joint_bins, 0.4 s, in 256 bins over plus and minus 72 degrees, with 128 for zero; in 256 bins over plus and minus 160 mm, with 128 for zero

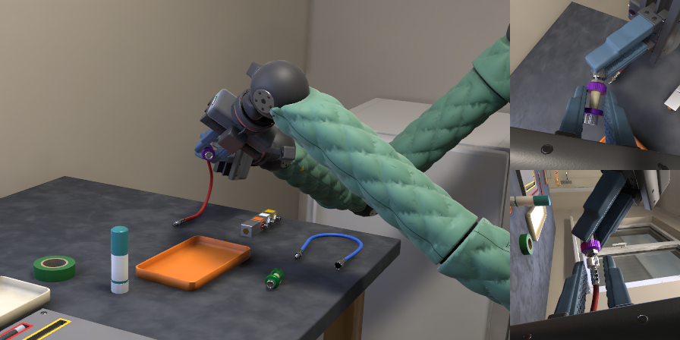R joints 36 21 -39 103 -163 17 -79, 893 42 1012, 75 63 19, -27 3 96, 20. L joints 50 28 -32 97 -107 74 -67, 896 86 1015, 35 -71 -61, -82 9 -57, 20. Torso joints 628. Camera 1172 1429 1352, -25 -93 -26, -97 25 4

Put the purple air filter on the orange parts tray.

134 127 131 132 153 170 144 47 128 128 128 128 128 128 128 0 128
